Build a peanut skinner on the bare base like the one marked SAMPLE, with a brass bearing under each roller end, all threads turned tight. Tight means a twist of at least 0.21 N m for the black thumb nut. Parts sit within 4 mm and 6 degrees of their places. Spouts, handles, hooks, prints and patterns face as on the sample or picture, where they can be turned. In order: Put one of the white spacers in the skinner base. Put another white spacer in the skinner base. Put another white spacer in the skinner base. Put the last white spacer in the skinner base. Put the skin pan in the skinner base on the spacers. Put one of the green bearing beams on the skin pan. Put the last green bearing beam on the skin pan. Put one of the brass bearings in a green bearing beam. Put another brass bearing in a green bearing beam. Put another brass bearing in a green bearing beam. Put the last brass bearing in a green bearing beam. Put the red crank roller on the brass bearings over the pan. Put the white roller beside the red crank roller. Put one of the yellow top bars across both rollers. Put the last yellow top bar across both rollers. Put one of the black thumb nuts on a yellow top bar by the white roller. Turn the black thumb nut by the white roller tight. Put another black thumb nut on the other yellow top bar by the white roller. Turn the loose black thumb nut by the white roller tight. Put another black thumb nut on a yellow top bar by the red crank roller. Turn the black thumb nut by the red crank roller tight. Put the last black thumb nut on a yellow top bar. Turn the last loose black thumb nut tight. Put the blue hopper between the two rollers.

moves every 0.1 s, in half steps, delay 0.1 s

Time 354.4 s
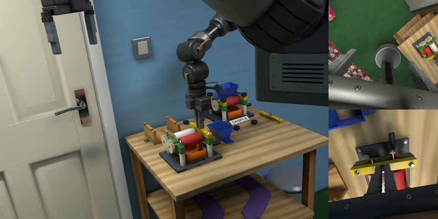C520 R521624535500600500545500411007e563526568 L443524449500600500553500585110e471446392

hold
R500500500500500500523
hold
hold
hold
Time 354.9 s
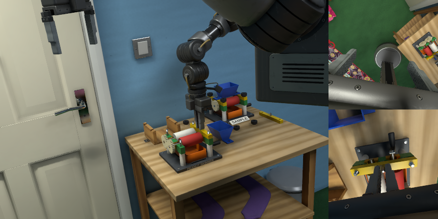C520 R521624535500600500545500411030e563526568 L443524449500600500553500585110e471446392

hold
hold
R502496500
R509484506
R521472515502500498500
R548478535503500495500
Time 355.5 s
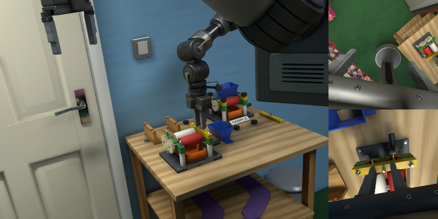C520 R523621537500600500545500411030e565524569 L443524449500600500553500585110e471446392

R577494553504500493500e557484530
R596506569504500491500e578488537
R601510572504500493500e585492534
R603514573504500491500e588496531
R603516573504500491500e587500524
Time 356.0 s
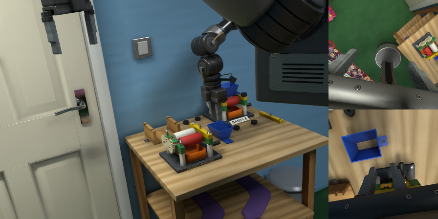C520 R547623554507600504545500411030e583521577 L443524449500600500553500585110e472447392

R601518572504500491500e588498521
R601518572504500491500e588498517
R601518572506500491500e583500511
R601520572506500491500e578496508
R601522572506500491500
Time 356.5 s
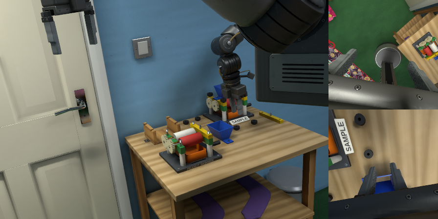C520 R569627570514599507545500411030e604521581 L443524449500600500553500585110e472447392

R601520572504500491500
R600520570504500491500
R600522570504500491500
R598524570506500491500
R596526567506500493500
